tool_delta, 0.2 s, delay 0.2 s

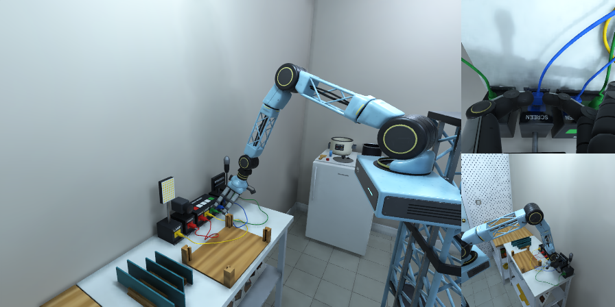R 6 668 1288, -33 93 16, -51 -4 -86, 14, tips 0 -20 157, 30 126 156, 0 17 159, -30 123 158. Camera 710, 0 28 96, 100 -1 0

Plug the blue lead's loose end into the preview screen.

R497500503500500500486t500520488i500500500m500468478r500503497
